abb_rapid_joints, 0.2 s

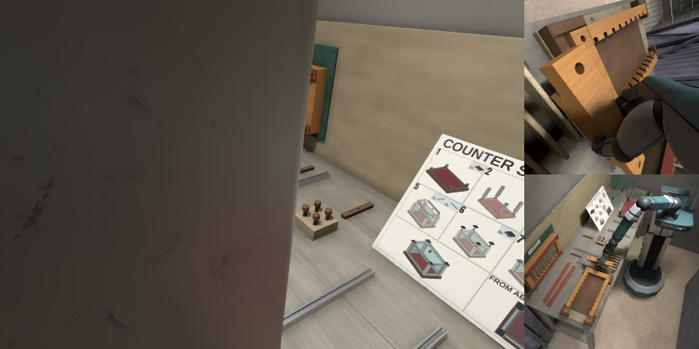R joints 47 65 84 -4 -50, 487 -483 97, -24 -42 -88, 97 -14 -20, 35, tips 15 22 124, 22 72 125, 4 72 126. Torso joints 870. Base. Camera -198 -50 482, 66 -57 -49, -64 -77 3
MoveAbsJ [47.1,65.4,83.8,-4.3,-50.1], vmax, fine, tool0;
g_MoveTo 35.0;
Set_thumb [15.4,22.2,124.1];
Set_index [22.0,71.8,125.3];
Set_middle [3.7,72.4,125.7];
Set_torso [869.9];
Set_base [0.0,0.0,0.0];

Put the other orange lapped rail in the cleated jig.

MoveAbsJ [47.1,65.4,83.8,-4.3,-50.0], vmax, fine, tool0;
g_MoveTo 20.3;
Set_thumb [18.0,52.0,114.2];
Set_index [20.9,51.3,119.2];
Set_middle [3.5,60.4,122.2];
Set_base [65.2,-0.3,-0.7];
